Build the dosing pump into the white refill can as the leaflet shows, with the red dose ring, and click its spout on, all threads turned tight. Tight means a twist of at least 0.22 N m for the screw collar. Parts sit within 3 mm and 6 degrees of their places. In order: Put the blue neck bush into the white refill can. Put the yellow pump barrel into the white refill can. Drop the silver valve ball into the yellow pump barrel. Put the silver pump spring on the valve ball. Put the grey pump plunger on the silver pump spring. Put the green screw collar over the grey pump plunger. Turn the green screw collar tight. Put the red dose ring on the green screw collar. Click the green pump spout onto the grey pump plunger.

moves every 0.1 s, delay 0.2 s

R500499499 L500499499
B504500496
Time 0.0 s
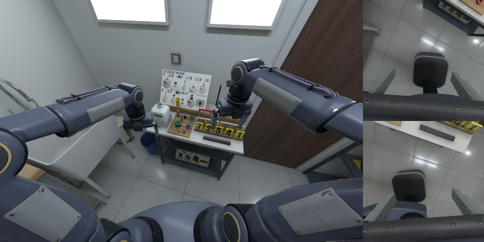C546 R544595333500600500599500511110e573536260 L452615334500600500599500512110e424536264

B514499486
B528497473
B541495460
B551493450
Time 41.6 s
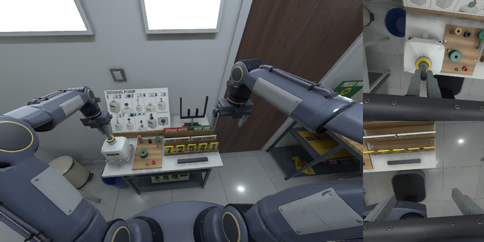C546 R544595332500600500599500511110e573536259 L396626347500600500599500512010e412545274

L500504499
L500504499500500500511
hold
hold
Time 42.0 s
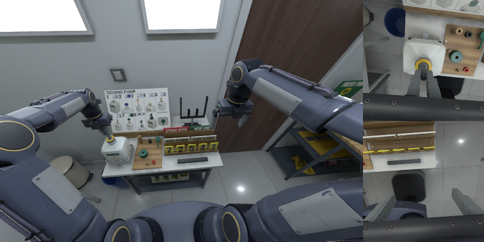C546 R544595332500600500599500511110e573536259 L396628347500600500599500512010e411545274

hold
hold
hold
hold
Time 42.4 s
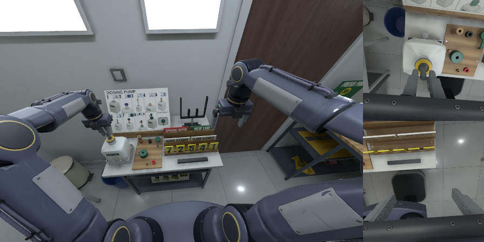C546 R544595332500600500599500511110e573536259 L396628347500600500599500512021e411545275

hold
L501485498
L502472498500499500540
L508469497500498500540
L515477495500497500540
L524492491500496500540
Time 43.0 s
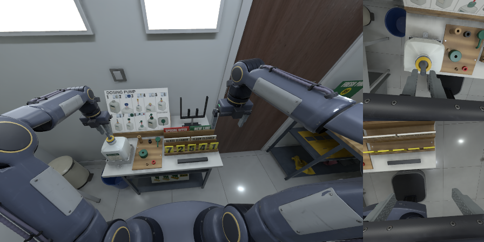C546 R544595332500600500599500511110e573536259 L396621347500600500599500513021e413543272

L531508488500496500540
L536522487500495500528
L537530489500495500500
L537535492500495500500
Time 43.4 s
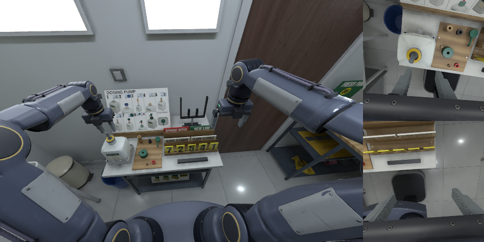C546 R544595332500600500599500511110e573536260 L407620344499600500598501518060e415541268

L537538496500495499500
L533539504500495499500
L528540510501496500500
L522543513501496500500e506515533
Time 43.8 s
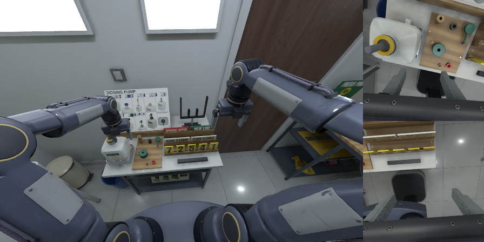C546 R544595333500600500599500511110e573536260 L423636342500600500597500526066e418542274

L517546513500495500500
L511548511500495499500
L507549507501496500500
L503541502501496500500
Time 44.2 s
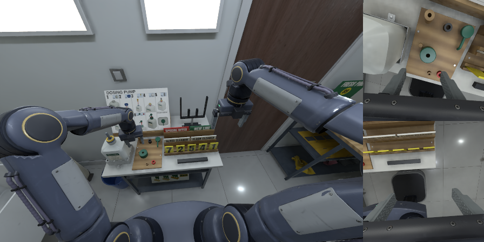C546 R544595332500600500599500511110e573536259 L431655347500600499595501532066e421549288

L502532500
L500517500500498500500
L499506499500499500500
hold
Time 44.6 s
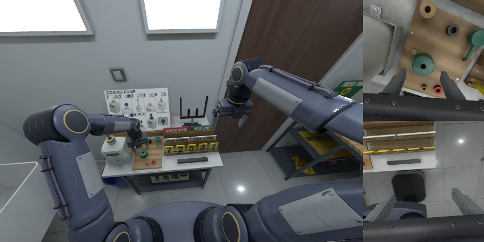C546 R544595332500600500599500511110e573536259 L433671349500600500593500536066e423555296

L500498499
hold
hold
L500512500
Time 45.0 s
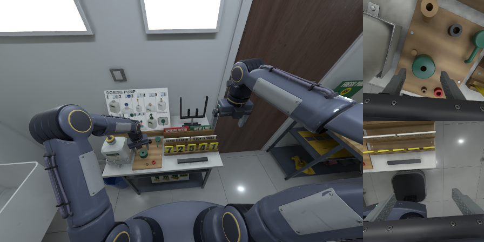C546 R544595332500600500599500511110e573536259 L433672349500600500593500537066e423555296

L500524500
L500524499
L500516499501500500500
hold
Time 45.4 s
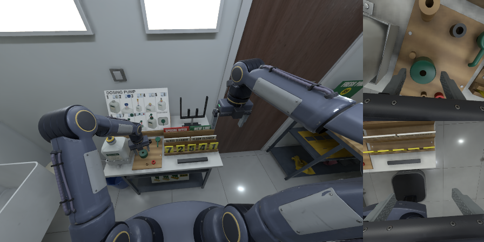C546 R544595332500600500599500511110e573536259 L433679349500600500593500537066e423559300

L500501499
L500500499
L500500499500500500479
hold
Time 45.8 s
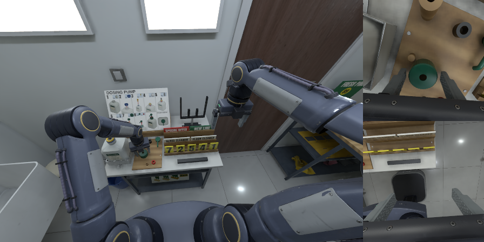C546 R544595332500600500599500511110e573536259 L433681349500600500593500537066e423560301

hold
hold
hold
hold
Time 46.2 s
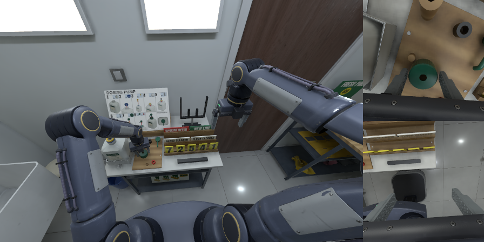C546 R544595332500600500599500511110e573536259 L433681349500600500593500537052e423560301

hold
L500499499500500500492
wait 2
L500488499500497500500
L499475499500494500500
L498461499500492500500
L497452499500491500500
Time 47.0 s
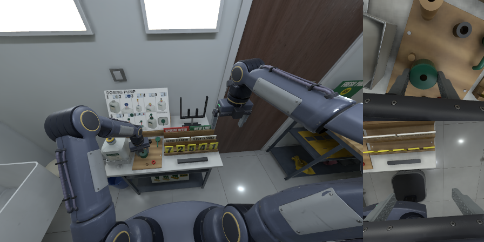C546 R544595332500600500599500511110e573536259 L433678349500600500592500540052e424557299

L495446499500490500500
L493446499500489500500
L490447498500488499500
L486449498500488500500
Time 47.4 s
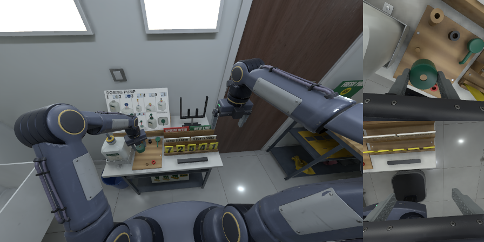C546 R544595332500600500599500511110e573536259 L431657349500600501585500552052e423547287

L481450498500488500500
L476451498499487500500
L471455497499487500500
L468459497500488500500
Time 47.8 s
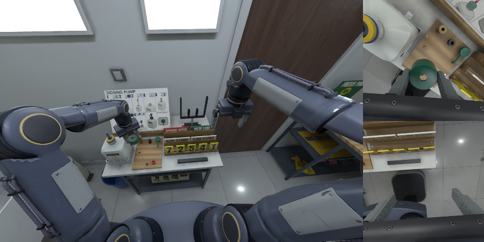C546 R544595332500600500599500511110e573536259 L424636348500600501575499567052e421542276

L461464498500488500500
L457471498500489500500
L458484499500490500500
L462496499500490500500
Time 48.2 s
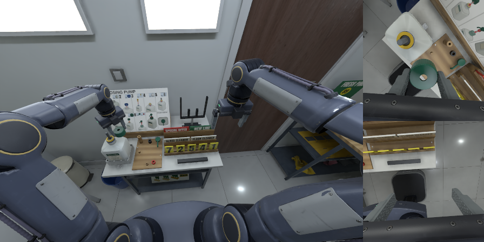C546 R544595332500600500599500511110e573536260 L410619348500600500561500579052e419541272

L474511499500492501500
L487522499500494501500
L497522499
L500515499
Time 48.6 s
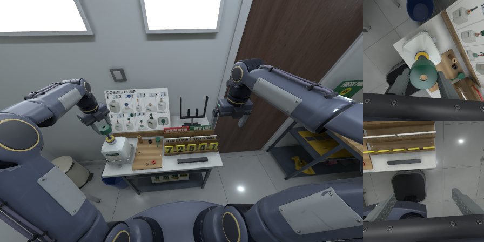C546 R544595332500600500599500511110e573536260 L396620347500600500551500586052e416543274

L501507499
hold
hold
hold
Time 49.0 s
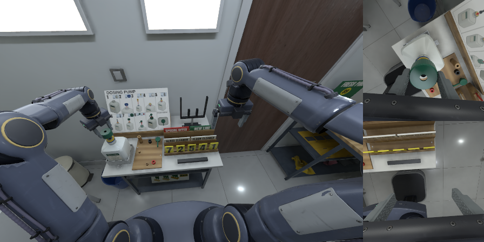C546 R544595332500600500599500511110e573536259 L396626347500600500549500587052e416543275

L501501499
L501502499
L500505499
L500507499
L500512499
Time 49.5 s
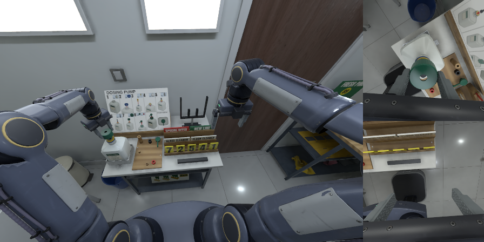C546 R544595332500600500599500511110e573536259 L396627347500600500549500587052e416543276

L500516499
L500519498
L500518498
L501514499
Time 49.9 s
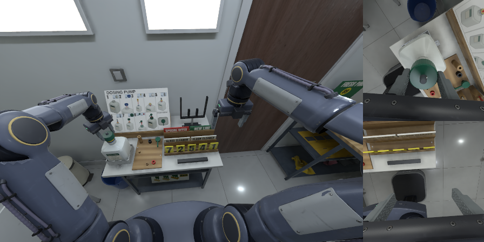C546 R544595332500600500599500511110e573536259 L396634347500600500549500587052e415545277

L501510499500504500500
L500505499501523500500
L500502499501544500500
L500502499500555500500
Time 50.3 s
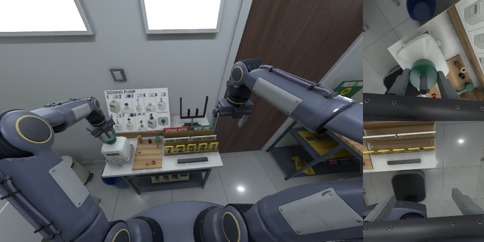C546 R544595332500600500599500511110e573536260 L396638347500600500561500580052e414546279

L500502499500557499500
L500502499500558500500
L500502499500557500500
L500502499500558500500
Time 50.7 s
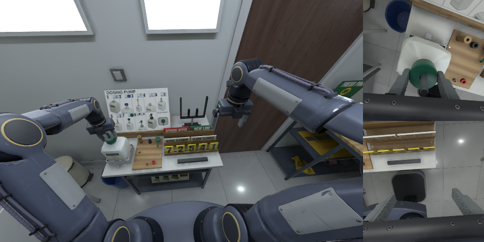C546 R544595333500600500599500511110e573536260 L396638347500600500599500512052e410547277

L500502499500557500500
L500502499500558500500
L500502499500558500500
L500502499500558500500
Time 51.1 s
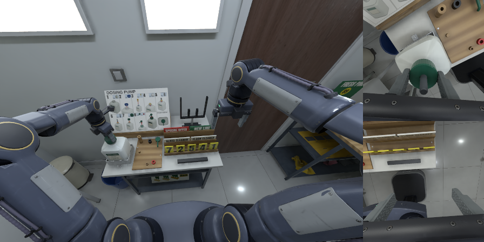C546 R544595333500600500599500511110e573536260 L396638347500600500576500435052e406548276

L500502499500557500500
L500502499500557500500
L500502499500558500500
L500502499500558500500
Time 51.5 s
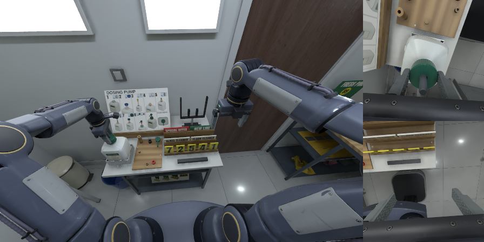C546 R544595333500600500599500511110e573536260 L396638347500600500503500400052e403550275

L500502499500554500511e488507499
L500502499500535500500
hold
hold
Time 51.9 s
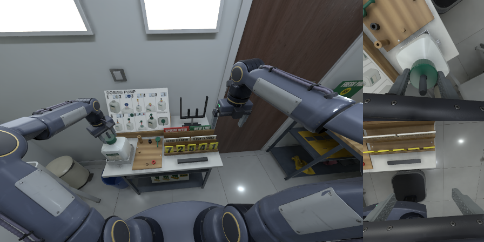C546 R544595333500600500599500511110e573536260 L396639347500600500437500422056e399552274

L501499499500497500500
L500498499500478501500
L500498499500456501500
L501499500500446500500
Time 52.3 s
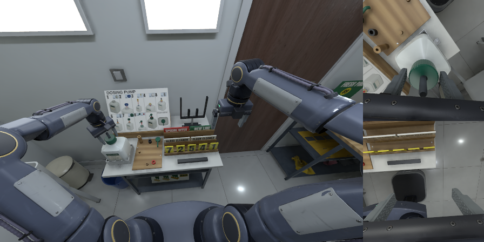C546 R544595332500600500599500511110e573536259 L396639347500600499446499416063e399552274

L501499499500444500500
L500499499500443500500
L500499499500444500500
L500499499500444500500
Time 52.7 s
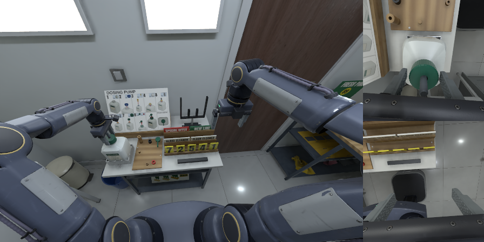C546 R544595332500600500599500511110e573536259 L396639347500600499524499403063e403550275

L500499499500444501500
L500499499500444501500
L501499499500445500500
L500499499500443500500
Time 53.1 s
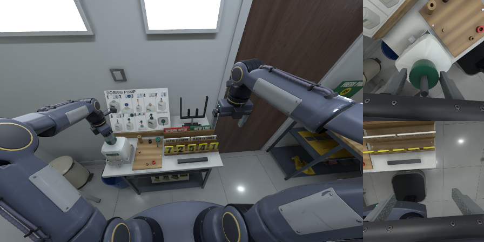C546 R544595332500600500599500511110e573536259 L396639347500600500587500450063e407548277

L500500499500444500500
L501500499500445500500
L501499499500444500500
L500499499500444500500
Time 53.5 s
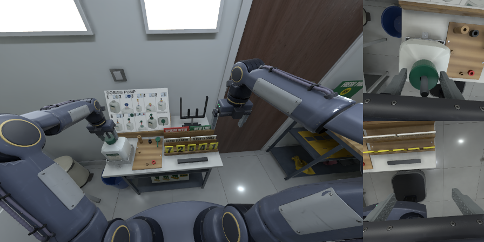C546 R544595332500600500599500511110e573536259 L396639347500600500595500530063e411547278

L500499499500443500500
L500499499500444500500
L501499499500443501500
L501500499500444501500
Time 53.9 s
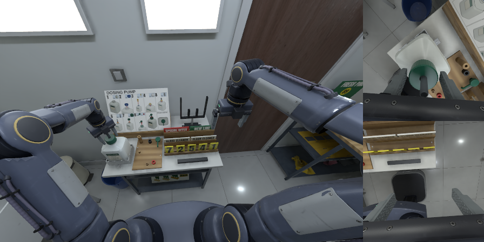C546 R544595332500600500599500511110e573536259 L396639347501600500543500590063e415546279

L500500499500444500500
L500500499501443500500
L500499499500443500500
L500499498500444500500
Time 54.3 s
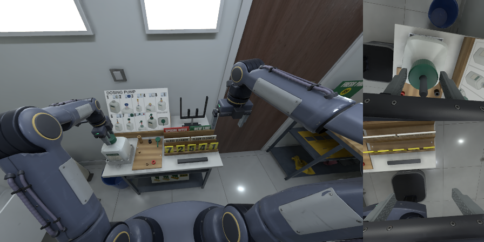C546 R544595332500600500599500511110e573536259 L396639347500600500463500593063e420545281

L500499499500445500500e510500505
L500499499500443500500
L500499499500447500500
L500500499500466500500
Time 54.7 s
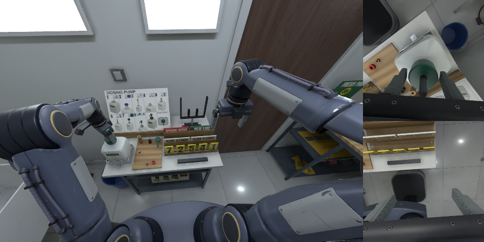C546 R544595332500600500599500511110e573536259 L396639347500600500407500537063e425545284

L501500499500487500500
hold
L500499499500500501482
hold
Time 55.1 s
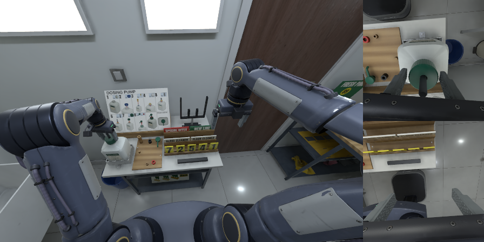C546 R544595332500600500599500511110e573536259 L396639347500600500400500507063e428545285

hold
hold
hold
hold
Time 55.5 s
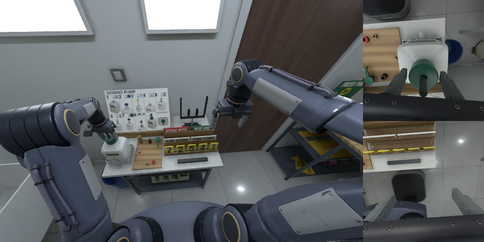C546 R544595332500600500599500511110e573536259 L396639347499600500400499507053e428545285

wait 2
L500499499500500500490
L500499499500504500500
L500499499500523500500
L500499499500544499500
L500499499500555499500
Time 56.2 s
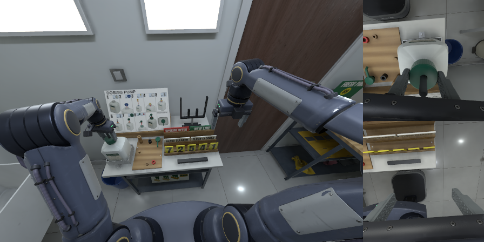C546 R544595332500600500599500511110e573536259 L396639347499600500401499513053e427545284

L500500499500558500500
L500500499500556500500
L500500499500557500500
L500500499500556499500
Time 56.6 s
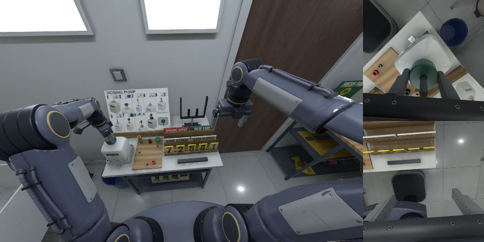C546 R544595332500600500599500511110e573536259 L396639347499600500439500580053e421545282

L500500499500557500500
L500500499500558500500
L500500499500558500500
L500500499500558500500
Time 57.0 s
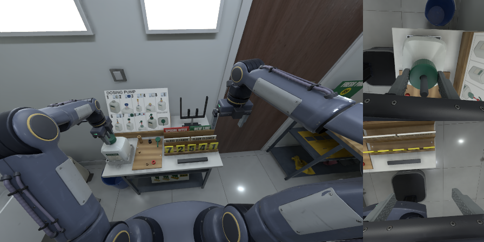C546 R544595332500600500599500511110e573536260 L396639347500600500516500599053e416546280

L500500499500556500500
L500500499500557500500
L500500499500557500500
L500499500500556500500
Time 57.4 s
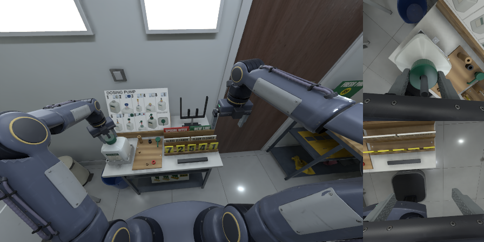C546 R544595332500600500599500511110e573536260 L396639347500600500585500553053e411547278

L500499500500556500500
L501500499500558500500
L501500499501556500500
L501500499501556500500
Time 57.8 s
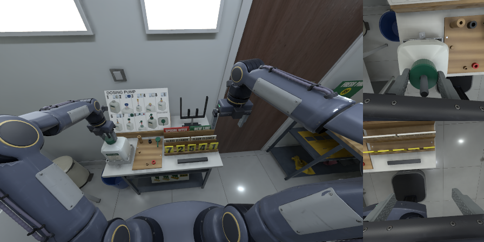C546 R544595332500600500599500511110e573536259 L396639347501600499596499474053e407548277

L500500500500556500500
L500499500500557500500
L500499500501556500500
L501500499501557500500
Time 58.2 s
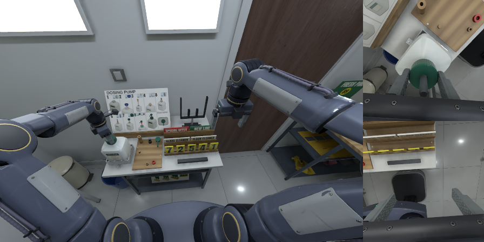C546 R544595332500600500599500511110e573536260 L396639347500600499546499411053e403550276

L501499499501557500500
L501499499501557500500
L500499499500553500510
L500499500500534500500
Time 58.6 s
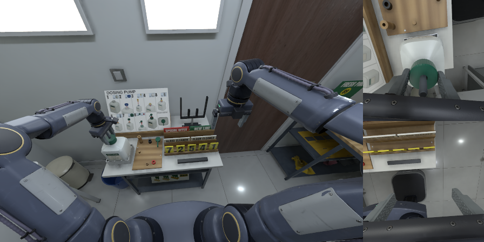C546 R544595332500600500599500511110e573536259 L396640347500600499466499406053e400552275

L500499500501513500500
L501499499
hold
hold
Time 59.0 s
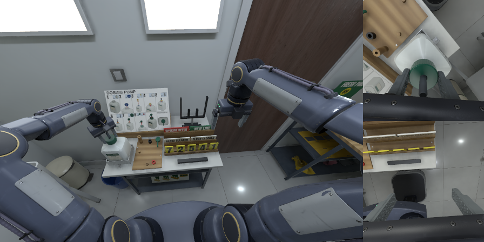C546 R544595332500600500599500511110e573536259 L396640347500600500431500428063e399552274

L500500499500496500500
L500499499500477500500
L500499499500456500500
L501499499500445500500
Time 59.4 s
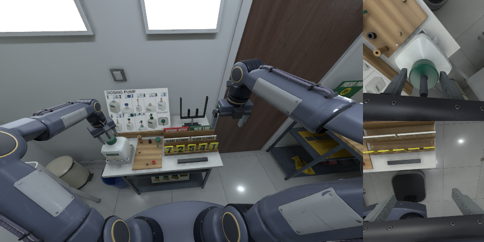C546 R544595332500600500599500511110e573536259 L396640347500600500435500424063e399552274

L501499499500444500500
L500499499500442500500
L500499499500444500500
L500499499500442500500
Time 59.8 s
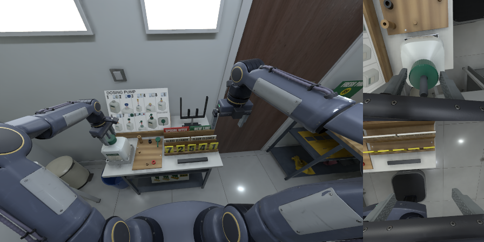C546 R544595332500600500599500511110e573536259 L396640347500600500508500400063e403550275

L500499499500443500500
L500499499500443500500
L501499499500443500500e506498502
L501499499500444500500
